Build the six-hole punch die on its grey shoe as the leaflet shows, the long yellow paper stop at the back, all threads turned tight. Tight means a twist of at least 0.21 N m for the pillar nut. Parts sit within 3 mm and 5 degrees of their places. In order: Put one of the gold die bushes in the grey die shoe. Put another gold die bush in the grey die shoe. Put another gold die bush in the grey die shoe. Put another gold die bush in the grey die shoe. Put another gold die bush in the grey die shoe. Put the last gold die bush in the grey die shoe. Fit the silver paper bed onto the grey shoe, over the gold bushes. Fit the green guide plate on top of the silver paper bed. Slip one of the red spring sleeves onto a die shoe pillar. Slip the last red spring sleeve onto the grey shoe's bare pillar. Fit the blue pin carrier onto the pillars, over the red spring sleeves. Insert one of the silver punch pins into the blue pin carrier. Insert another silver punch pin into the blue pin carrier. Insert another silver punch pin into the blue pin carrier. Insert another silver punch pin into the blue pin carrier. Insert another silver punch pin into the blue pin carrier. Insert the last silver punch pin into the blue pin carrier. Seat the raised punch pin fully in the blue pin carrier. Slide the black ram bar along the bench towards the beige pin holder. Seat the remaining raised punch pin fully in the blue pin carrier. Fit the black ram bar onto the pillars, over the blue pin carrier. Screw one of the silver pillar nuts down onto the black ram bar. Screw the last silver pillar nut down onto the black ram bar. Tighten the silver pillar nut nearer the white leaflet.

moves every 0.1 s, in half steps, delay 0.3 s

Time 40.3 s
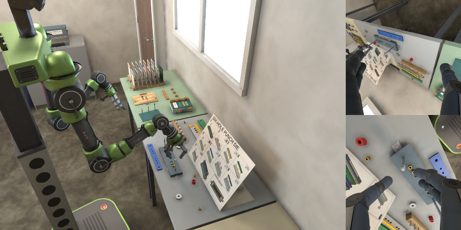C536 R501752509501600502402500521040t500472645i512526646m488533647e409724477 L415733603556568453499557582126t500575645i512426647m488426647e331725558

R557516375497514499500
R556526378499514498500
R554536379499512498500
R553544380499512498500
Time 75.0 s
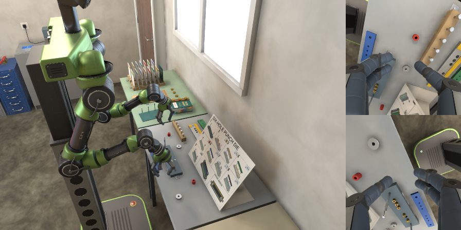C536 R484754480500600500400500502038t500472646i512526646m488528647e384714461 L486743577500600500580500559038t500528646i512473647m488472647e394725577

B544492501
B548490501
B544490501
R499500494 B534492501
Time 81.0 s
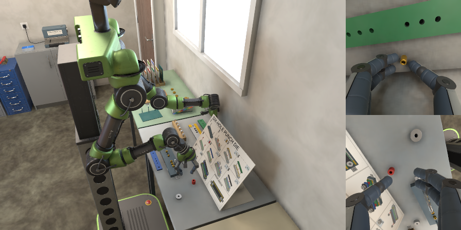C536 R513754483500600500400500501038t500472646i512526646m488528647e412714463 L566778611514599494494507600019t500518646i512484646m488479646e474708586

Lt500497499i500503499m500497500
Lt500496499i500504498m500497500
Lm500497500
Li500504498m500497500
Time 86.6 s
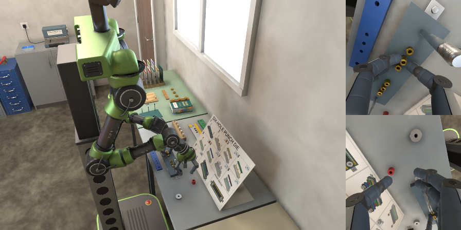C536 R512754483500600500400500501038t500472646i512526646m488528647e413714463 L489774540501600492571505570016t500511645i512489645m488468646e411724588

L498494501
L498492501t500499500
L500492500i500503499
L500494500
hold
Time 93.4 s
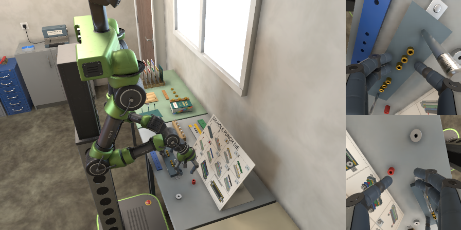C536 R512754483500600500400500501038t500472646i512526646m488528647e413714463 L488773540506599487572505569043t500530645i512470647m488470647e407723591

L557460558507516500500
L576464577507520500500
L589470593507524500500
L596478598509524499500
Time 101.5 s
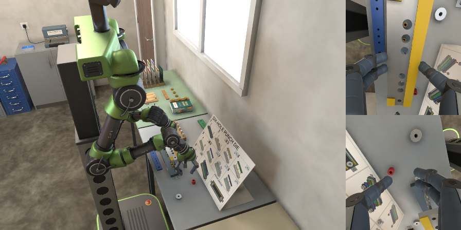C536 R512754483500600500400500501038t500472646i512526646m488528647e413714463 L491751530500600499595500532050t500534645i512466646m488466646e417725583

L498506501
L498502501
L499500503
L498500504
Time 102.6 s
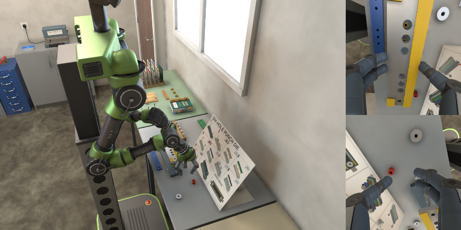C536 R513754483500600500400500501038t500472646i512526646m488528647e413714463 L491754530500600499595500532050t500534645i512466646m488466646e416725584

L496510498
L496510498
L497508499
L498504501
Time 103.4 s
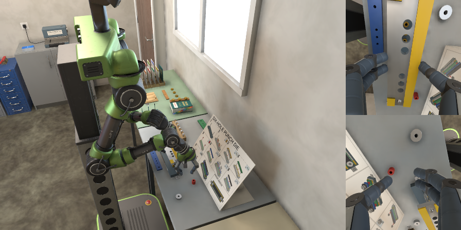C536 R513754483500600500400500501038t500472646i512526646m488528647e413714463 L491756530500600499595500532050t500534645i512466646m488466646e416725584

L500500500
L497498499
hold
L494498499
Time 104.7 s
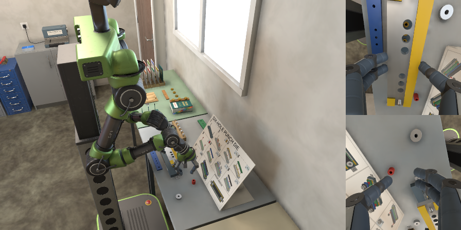C536 R512754483500600500400500501038t500472646i512526646m488528647e413714463 L491758530500600499595500532050t500534645i512466646m488466646e416725584

L498554501
L498558501499500498500
L500554500
L500540500
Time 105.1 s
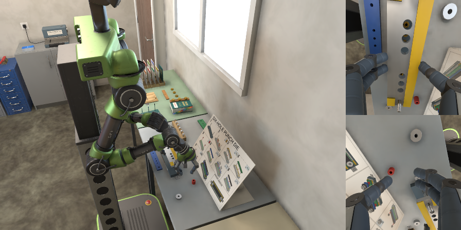C536 R513754483500600500400500501038t500472646i512526646m488528647e413714463 L491762530500600499595500532050t500534645i512466646m488466646e415725585

L499526498
L498518501
L498514501
L498514501
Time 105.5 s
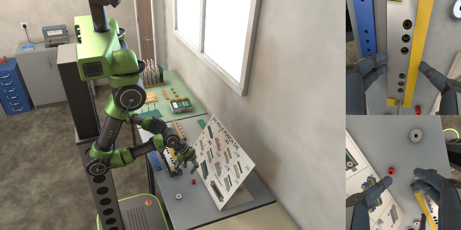C536 R512754483500600500400500501038t500472646i512526646m488528647e413714463 L491770530500600499595500532050t500534645i512466646m488466646e414725586

L498512501
hold
hold
hold
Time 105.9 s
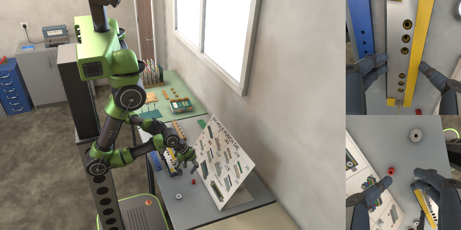C536 R512754483500600500400500501038t500472646i512526646m488528647e413714463 L491773530500600499595500532050t500534645i512466646m488466646e414725586

hold
Rt500493500i500508501m500506500 L499502498t500492499i500507499m500507499
R497498502i500508501 Lt500501500i500501500m500501500
R490488511i500507500 Lt500501500i500498500m500498500
R483476525500498500500 L498498501t500502500i500497500m500497500
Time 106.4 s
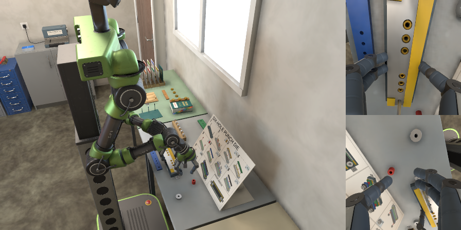C536 R512754483500600500400500501038t500472646i512526646m488528647e413714463 L491774530500600499595500532051t500534645i512466646m488466646e413725587

R472466553500496500500 L498484501t500503500i500496500m500496500
R464462582500494500500 L494466501500498500500t500507500i500493500m500493500
R460462607500494500500 L477458500500496500500
R461464623500494500500 L455460504500492500500i500496500m500496500
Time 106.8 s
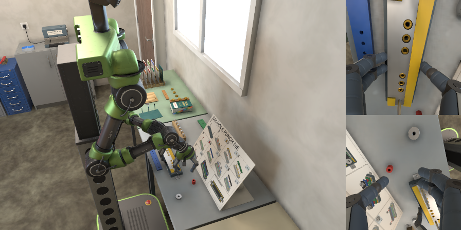C536 R511752486500600500400500501051t500465646i512534647m488533647e413713461 L491774530500600499595500532055t500537645i512464646m488464646e414725586

R466466634500494500500 L423468517501486502500
R472466640500492500500 L399474534501482502500
R476466644501492502500 L384478556501478502500
R482466645501492502500 L378482573500478500500
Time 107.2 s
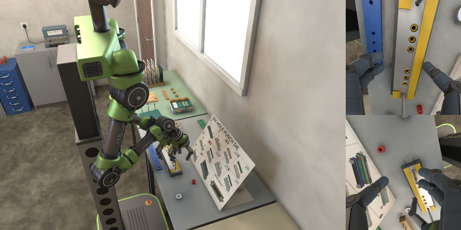C536 R505746502500600499400500498051t500465646i512534647m488533647e424715448 L487768530501600499594500534067t500543645i512459646m488459646e413724588

R489466646501492502500 L387486591501478502500
R495466644 L401488602501478502500
R503466642501492502500 L430492603501478502500
R509466640501492502500 L458498595501482502500
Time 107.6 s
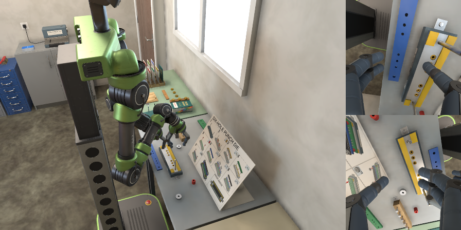C536 R502741525500600499400500493051t500465646i512534647m488533647e445722454 L469765539501600499589500545068t500543645i512458646m488458646e406721600

R517466640500492500500 L487506574501486502500
R523466639502492499500 L506512551501490502500
R528466636502492499500 L511510529
R534468634 L507506512502496499500
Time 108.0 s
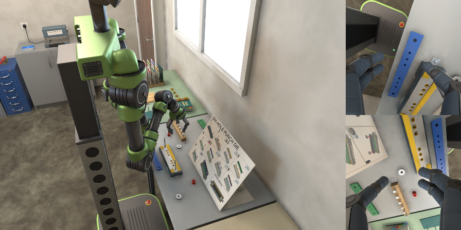C536 R503736548500600499401500489051t500465646i512534647m488533647e457725475 L458764555500600499584500555068t500543645i512458646m488458646e397714617

R543470633503494501500
R549472632503492501500
R559474628502492499500
R567478623502492499500
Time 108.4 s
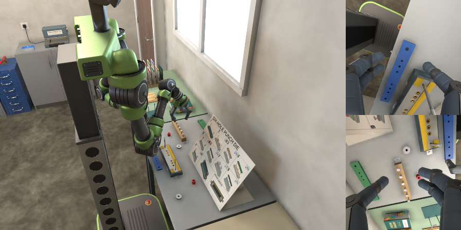C536 R509730573500600499401500485051t500465646i512534647m488533647e467720502 L459765561500600500582500558068t500543645i512458646m488458646e390711617

R579486616502492499500
R588496608
R597512588502494499500
R602530569502494499500
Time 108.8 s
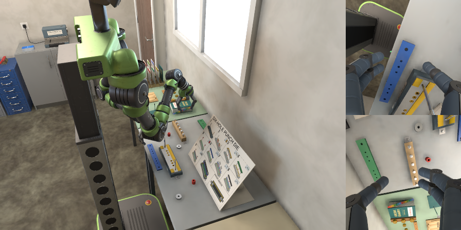C536 R518727592500600499402500481051t500465646i512534647m488533647e472714516 L459765561500600500582500558068t500543645i512458646m488458646e390711617

R602552543502492499500
R598574521
R585596501503492501500
R573614485
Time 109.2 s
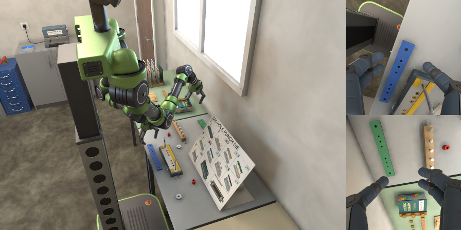C536 R533730606500600498403499478051t500465646i512534647m488533647e481704528 L459765561500600500582500558068t500543645i512458646m488458646e390711617

R558628476503492498500
R542636474503492498500
R528636478502492499500
R518628479502494499500
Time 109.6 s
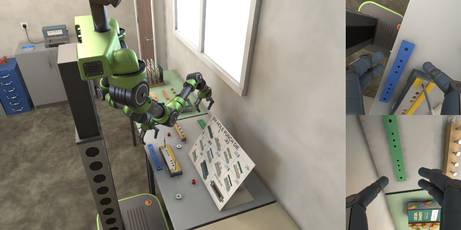C536 R547745607499600499403499474051t500465646i512534647m488533647e487700529 L459765561500600500582500558068t500543645i512458646m488458646e390711617

R510604486502496499500
R504578491502496499500
R500546496
hold
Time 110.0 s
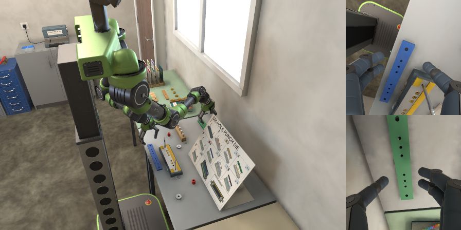C536 R552766604499600499405499470051t500465646i512534647m488533647e489702527 L459765561500600500582500558068t500543645i512458646m488458646e390711617

hold
hold
hold
hold
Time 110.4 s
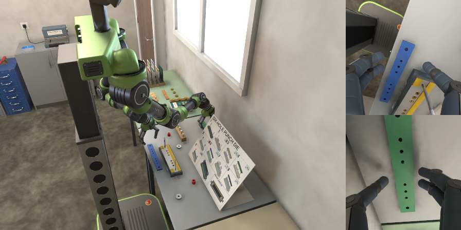C536 R553774604500600500405500469051t500465646i512534647m488533647e490701527 L459765561500600500582500558068t500543645i512458646m488458646e390711617

hold
R500498496
L500500496
hold
R500498496
hold
L498498497
hold
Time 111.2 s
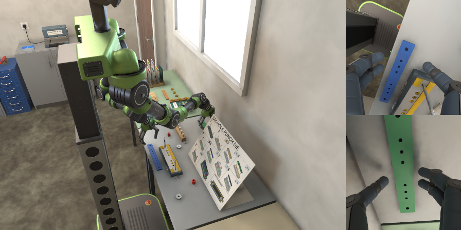C536 R553774604500600500405500469051t500465646i512534647m488533647e490701527 L459766561500600500582500558068t500543645i512458646m488458646e390711617

R499500498t500503500i500497500m500498500
R499508498t500505499m500496499
R497518499t500503500m500498500
R496524498t500505499i500496499m500495499
R496524498t500499500i500499500m500500501
R497518499m500501500
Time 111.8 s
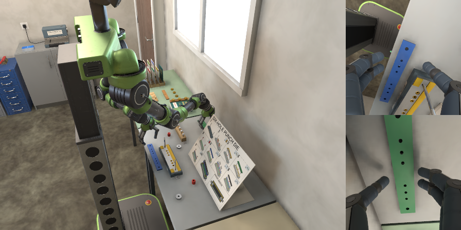C536 R553775604500600500405500469046t500468645i512532647m488531646e490701527 L459765560500600500582500558068t500543645i512458646m488458646e391712617

R497514499m500502500
hold
hold
hold
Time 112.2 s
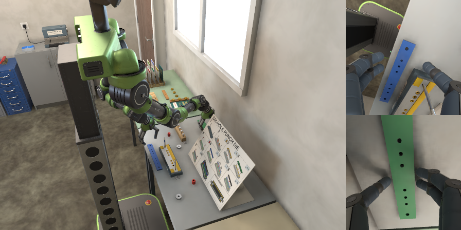C536 R552779604500600500405500469044t500469645i512530646m488530647e491700528 L459765560500600500582500558068t500543645i512458646m488458646e391712617

hold
Rt500505500i500495500m500495500
hold
hold
Rt500505500i500495500m500495500
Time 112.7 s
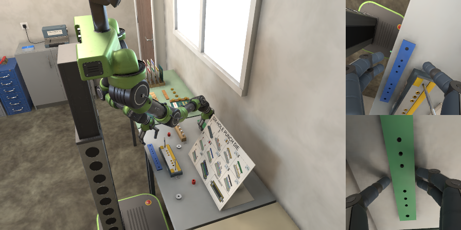C536 R552779604500600500405500469045t500468645i512531647m488531646e491700528 L459765560500600500582500558068t500543645i512458646m488458646e391712617

Ri500495500m500501500
Rt500501500i500499500m500499500
Rt500506499i500495499m500495499
Rt500512496i500491497m500489497
Rt500516494i500487496m500486496
Rt500515495
Rt500515495i500487497
Rm500487497
hold
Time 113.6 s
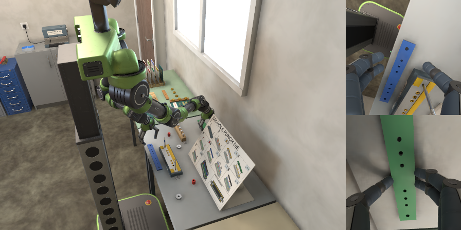C536 R552779604500600500405500469035t500474645i512526646m488526646e491700528 L459765560500600500582500558068t500543645i512458646m488458646e391712617

hold
R497480499
R494458501
R483436511
R466426514
R441426504
R422432485
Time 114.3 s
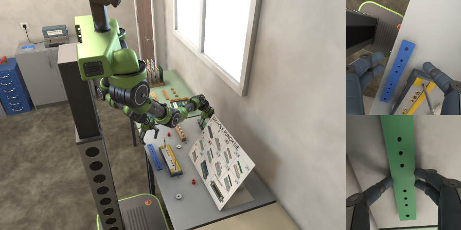C536 R552776604500600500405500469035t500474645i512526646m488526646e490700528 L459765560500600500582500558068t500543645i512458646m488458646e391712617

R405438458
R398446434
R397452413
R400458400
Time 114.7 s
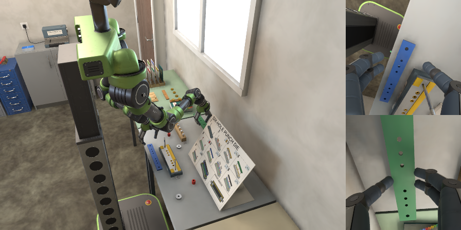C536 R543765605500600500405500469035t500474645i512526646m488526646e485705524 L459765560500600500582500558068t500543645i512458646m488458646e391712617

R405464389
R411466383
R417470377
R422470374
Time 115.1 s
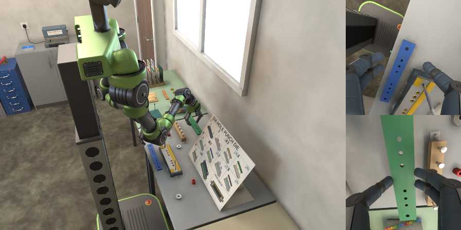C536 R527758592500600501405500469035t500474645i512526646m488526646e474716511 L459765560500600500582500558068t500543645i512458646m488458646e391712617

R429474370
R434476367
R442478364
R448480363
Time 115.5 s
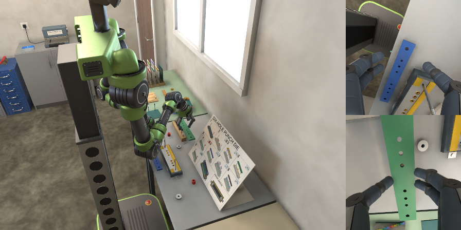C536 R513753573500600501405500469035t500474645i512526646m488526646e465723493 L459765560500600500582500558068t500543645i512458646m488458646e391712617

R459484365
R469490374
R481498397
R492504423
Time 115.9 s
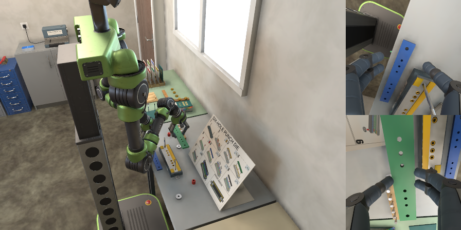C536 R504750551500600501405500469035t500474645i512526646m488526646e456725474 L459765560500600500582500558068t500543645i512458646m488458646e390711617

R498506454
hold
hold
hold
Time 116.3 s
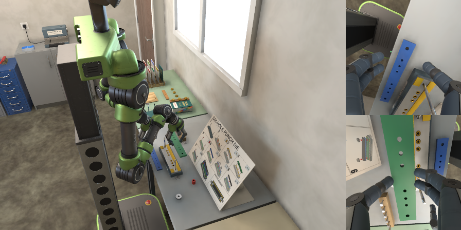C536 R501750535500600500405500469035t500474645i512526646m488526646e449724458 L459765560500600500582500558068t500543645i512458646m488458646e390711617

hold
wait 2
R499500498
hold
hold
